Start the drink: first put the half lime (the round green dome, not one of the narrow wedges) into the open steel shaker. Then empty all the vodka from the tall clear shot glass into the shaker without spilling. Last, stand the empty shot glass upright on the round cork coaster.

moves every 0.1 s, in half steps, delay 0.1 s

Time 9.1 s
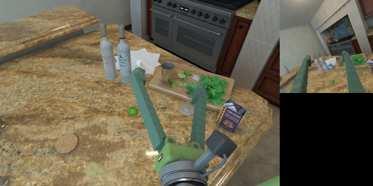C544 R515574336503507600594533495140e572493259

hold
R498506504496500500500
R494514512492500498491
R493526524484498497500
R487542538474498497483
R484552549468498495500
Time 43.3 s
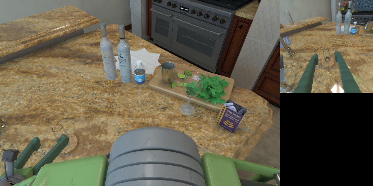C544 R413647340491551585599500511076e502552266

hold
hold
hold
hold
hold
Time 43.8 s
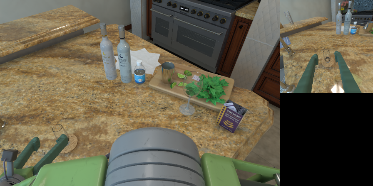C544 R412647340491551585599500511076e501553266

hold
hold
hold
hold
hold
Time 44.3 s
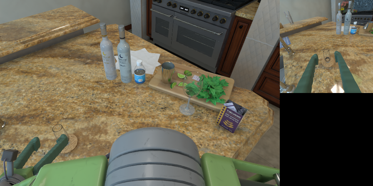C544 R412647340491551585599500511076e501553266

hold
hold
hold
hold
hold
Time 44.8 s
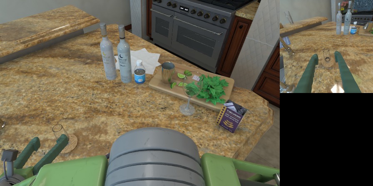C544 R412647340491551585599500511076e501553266

done
